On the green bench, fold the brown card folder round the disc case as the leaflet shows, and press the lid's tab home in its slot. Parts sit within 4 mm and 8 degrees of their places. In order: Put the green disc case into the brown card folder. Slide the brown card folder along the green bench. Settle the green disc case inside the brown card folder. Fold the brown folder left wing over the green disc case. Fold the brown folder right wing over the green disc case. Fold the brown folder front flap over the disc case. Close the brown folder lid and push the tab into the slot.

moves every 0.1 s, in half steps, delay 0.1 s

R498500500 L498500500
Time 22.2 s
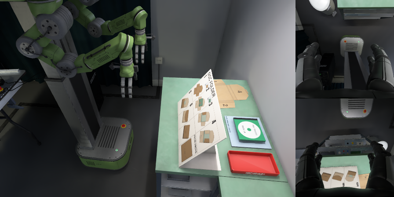C545 R466664441500600500514500599126t518426647i518574647m482574647r482426647e395629443 L480664517500600500487500401126t518574647i518426647m482426647r482574647e411626541

B504500495
B513498483
B525496466
R507502497 B536494451
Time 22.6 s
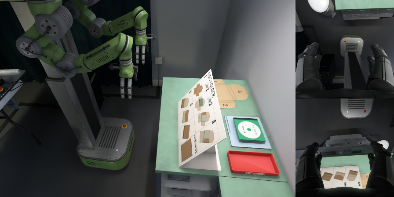C545 R467664436501600500518500598126t518426647i518574647m482574647r482426647e397629441 L484664512501600500482500402126t518574647i518426647m482426647r482574647e418627538

B545493439
B550491432
B552490429
B549491432
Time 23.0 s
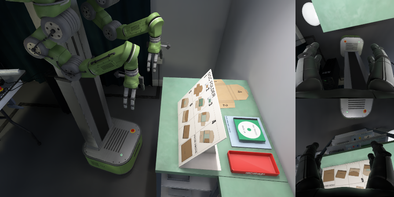C545 R476664414500600500536500593126t518426647i518574647m482574647r482426647e406629433 L507664486499600500464500407126t518574647i518426647m482426647r482574647e445626525

B544492439
B535494451
B524496467
B511499484
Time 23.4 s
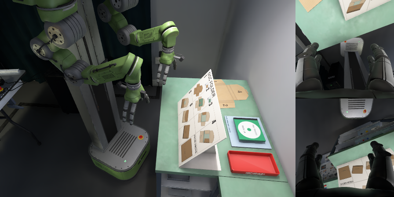C545 R477665396500600501550500587126t518426647i518574647m482574647r482426647e411629426 L519664462500600500451500413126t518574647i518426647m482426647r482574647e463626511

hold
hold
hold
hold
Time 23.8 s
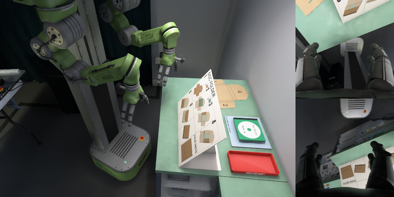C545 R476664397500600500550500587126t518426647i518574647m482574647r482426647e411629426 L518664463500600500450500413126t518574647i518426647m482426647r482574647e464626510

hold
hold
hold
hold
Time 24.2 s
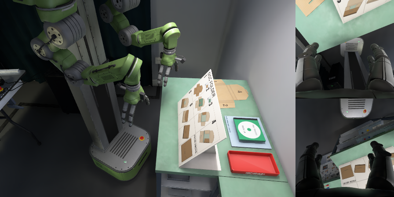C545 R477664396500600500550500587126t518426647i518574647m482574647r482426647e412629426 L519664462500600500450500413126t518574647i518426647m482426647r482574647e464626510

hold
B500500498
B501499491
B503497479
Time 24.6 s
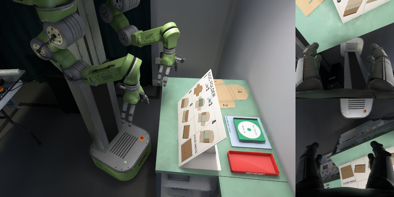C545 R476664396500600500551500586126t518426647i518574647m482574647r482426647e411629426 L518664462500600500449500414126t518574647i518426647m482426647r482574647e464626510

B505494465
B507492453
B508491443
B509490435
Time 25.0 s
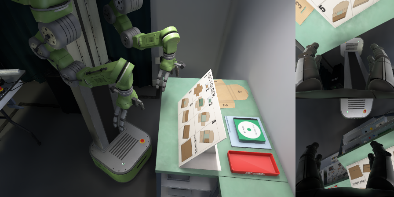C545 R466664386500600500561500579126t518426647i518574647m482574647r482426647e406629424 L517664445500600500439500421126t518574647i518426647m482426647r482574647e469626500

B510488428
B511487423
B511487421
B511487420
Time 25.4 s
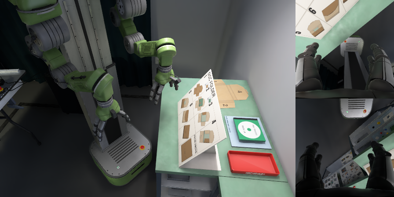C545 R446664372500600500577500564126t518426647i518574647m482574647r482426647e395629422 L509664419500600500423500436126t518574647i518426647m482426647r482574647e474626483

B511487422
B510488426
B509489433
B508491441
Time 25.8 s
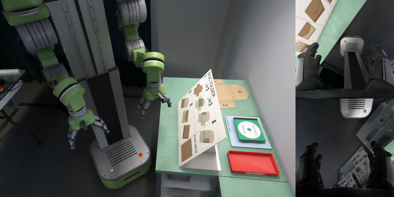C545 R424664362500600500589500546126t518426647i518574647m482574647r482426647e385629423 L495664395500600500411500454126t518574647i518426647m482426647r482574647e475626465

B507493451
B505494463
B503496475
B502498488
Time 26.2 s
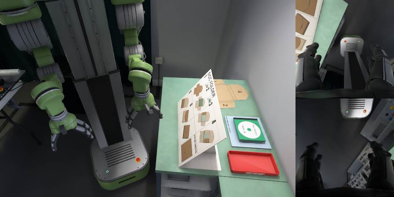C545 R411664359500600500594500535126t518426647i518574647m482574647r482426647e380629424 L485664384500600500406500465126t518574647i518426647m482426647r482574647e474626456

B502501491
B506503482
B510506465
B515508450
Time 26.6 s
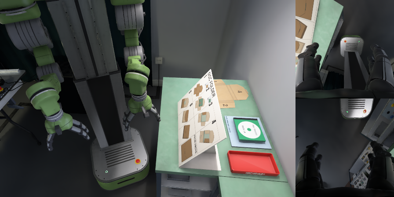C545 R408664359500600500596500530126t518426647i518574647m482574647r482426647e380629425 L483664380500600500405500470126t518574647i518426647m482426647r482574647e475626451

B518510439
B521511431
B522511427
B522511426
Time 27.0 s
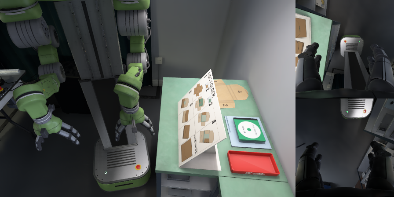C545 R396664356500600500599500511126t518426647i518574647m482574647r482426647e381629426 L474664362500600500401500489126t518574647i518426647m482426647r482574647e480626434

B520511431
B517510440
B514507451
B510505465
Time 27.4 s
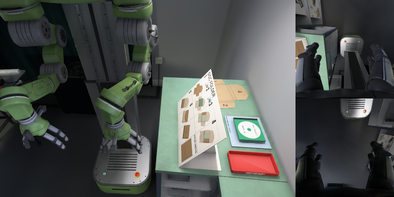C545 R385664356500600500600500493126t518426647i518574647m482574647r482426647e383629428 L463664348500600500400500507126t518574647i518426647m482426647r482574647e482626418

B505503481
hold
hold
hold
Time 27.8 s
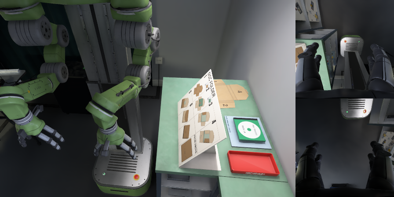C545 R383664357500600500599500490126t518426647i518574647m482574647r482426647e383629429 L460664346500600500401500510126t518574647i518426647m482426647r482574647e481626415

hold
hold
hold
R500494500 L500494500
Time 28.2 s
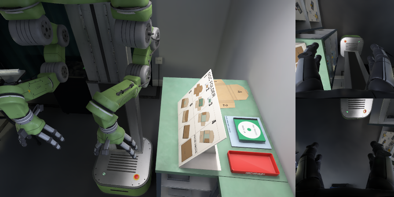C545 R383664357500600500599500490126t518426647i518574647m482574647r482426647e383629429 L460664346500600500401500510126t518574647i518426647m482426647r482574647e481626415

R500480502e500480500 L500480502e500480500
R501462504e500464500 L501462504e500464500
R501450504e500452500 L500450502e500456498
R500450502e500452500 L500450502e500454498
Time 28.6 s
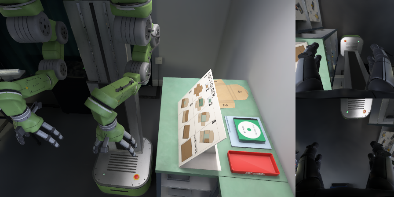C545 R383657357500600500599500490126t518426647i518574647m482574647r482426647e383622429 L460657346500600500401500510126t518574647i518426647m482426647r482574647e481620415

R500456500e500456500 L500456500e500454500
R500470500e500468500 L500470502e500464502
L500486502
hold
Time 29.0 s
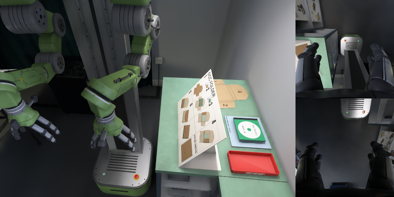C545 R383651357500600500599500490126t518426647i518574647m482574647r482426647e383616429 L460651346500600500401500510126t518574647i518426647m482426647r482574647e482613415

R500498502
hold
hold
L499502476
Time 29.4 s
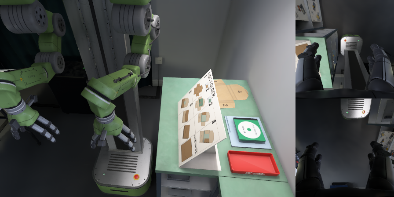C545 R383651357500600500599500490126t518426647i518574647m482574647r482426647e383616429 L460651346500600500401500510126t518574647i518426647m482426647r482574647e481613415

L503504447
L522500422500494500500
L542494409500484500500
L562488409498468500500
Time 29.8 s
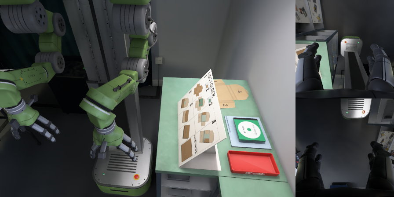C545 R383651357500600500599500490126t518426647i518574647m482574647r482426647e383616429 L464651332500600501400500505126t518574647i518426647m482426647r482574647e479612402

L577484417498454500500
L587480428498446498500
L594478437498444498500
L600478450498444498500
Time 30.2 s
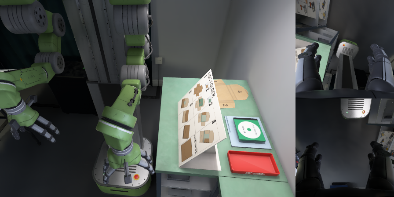C545 R383651357500600500599500490126t518426647i518574647m482574647r482426647e383616429 L481648315500600501405500470126t518574647i518426647m482426647r482574647e481609388

L605480459498442498500
L609480473498442498500
L613478483498442498500
L614480494498442498500e541480478
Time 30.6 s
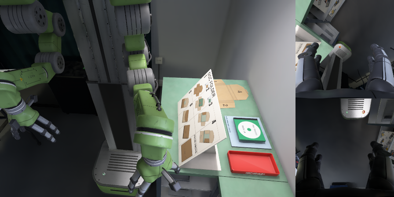C545 R383651357500600500599500490126t518426647i518574647m482574647r482426647e383616429 L503644308499600501425500434126t518574647i518426647m482426647r482574647e489607379

L613480503498444498500e542476484
L614480509498444498500e544476486
L614480509500442498500
L613480511500442498500
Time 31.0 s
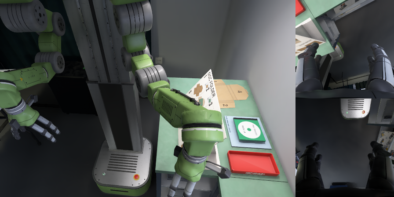C545 R383651357500600500599500490126t518426647i518574647m482574647r482426647e383616429 L527640309499600500458500409126t518574647i518426647m482426647r482574647e498602375

L611482513500444498500
L610484521500444498500
L609484529500444498500
L607488542500444498500
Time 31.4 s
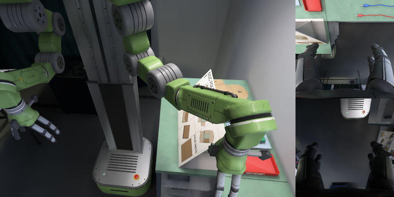C545 R383651357500600500599500490126t518426647i518574647m482574647r482426647e383616429 L551637312499600501498501400126t518574647i518426647m482426647r482574647e510599372

L602490551500448498500
L597492559500450498500
L592494566500450498500
L587498573500450498500
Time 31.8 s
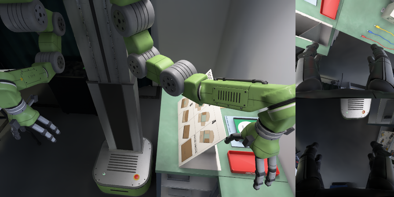C545 R383651357500600500599500490126t518426647i518574647m482574647r482426647e383616429 L572636324499600500535501406126t518574647i518426647m482426647r482574647e521598375

L583500577500450498500
L580502580500452498500
L578508582500452498500
L576516582500452498500
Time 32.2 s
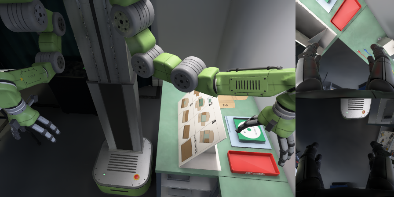C545 R383651357500600500599500490126t518426647i518574647m482574647r482426647e383616429 L589637340499600500566500425126t518574647i518426647m482426647r482574647e530599381

L572524583500452498500
L566534586502458498500
L558544587502464498500
L550554586500466498500
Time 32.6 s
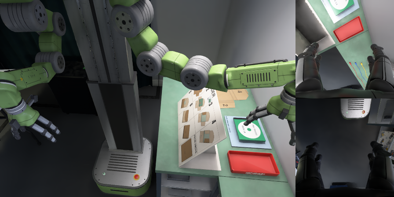C545 R383651357500600500599500490126t518426647i518574647m482574647r482426647e383616429 L604644357499600500586501449126t518574647i518426647m482426647r482574647e538604388

L544560585500466498500
L540564583500468498500
L537568580500468498500
L535572578500468498500
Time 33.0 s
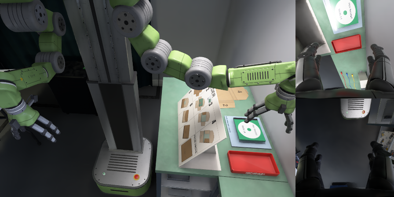C545 R383651357500600500599500490126t518426647i518574647m482574647r482426647e383616429 L613658374499600500596501471126t518574647i518426647m482426647r482574647e541611396

L533576578502470498500
L531580577502476498500
L528584571500484498500
L521590564
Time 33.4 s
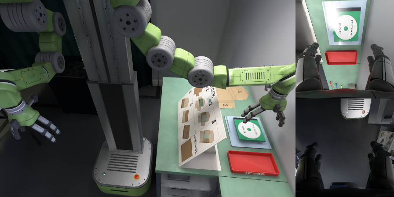C545 R383651357500600500599500490126t518426647i518574647m482574647r482426647e383616429 L620675390499600500599501488126t518574647i518426647m482426647r482574647e545614403

L514592555
L508578541
L506556527
L502534516
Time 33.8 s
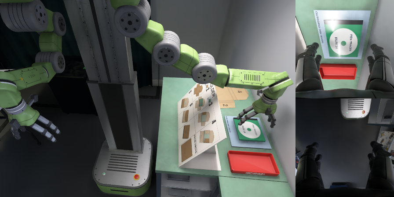C545 R383651357500600500599500490126t518426647i518574647m482574647r482426647e383616429 L623691399499600500599501489126t518574647i518426647m482426647r482574647e549612407

L499518508
hold
hold
hold
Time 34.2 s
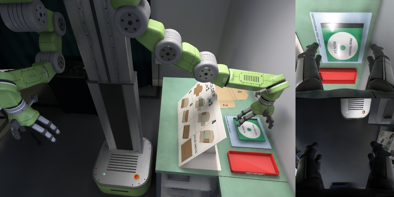C545 R383651357500600500599500490126t518426647i518574647m482574647r482426647e383616429 L623694400500600500599500489126t518574647i518426647m482426647r482574647e549612407

L498498500
L498500500
L494512501500498500500
L488526502500496500500
L486542502
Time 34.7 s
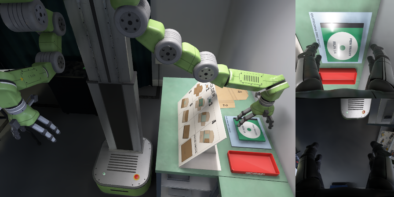C545 R383651357500600500599500490126t518426647i518574647m482574647r482426647e383616429 L623696400500600500599500490126t518574647i518426647m482426647r482574647e549612407

L490550503500498498500
L494540503
L494522501e530456498
L496508501e522466497
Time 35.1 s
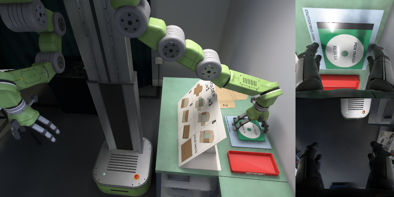C545 R383651357500600500599500490126t518426647i518574647m482574647r482426647e383616429 L621705400500600500600500491126t518574647i518426647m482426647r482574647e554606407

L496500501e512482498
Le504494499
hold
L496498501
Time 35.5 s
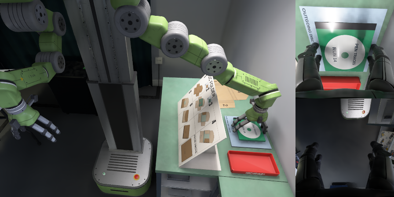C545 R383651357500600500599500490126t518426647i518574647m482574647r482426647e383616429 L621706400500600500600500491126t518574647i518426647m482426647r482574647e555603407

hold
hold
Lt500497500i500503500m500503500r500497500
Lt500492500i500508500m500508500r500491500
Lt500493501i500503501m500503501r500497501e494510501
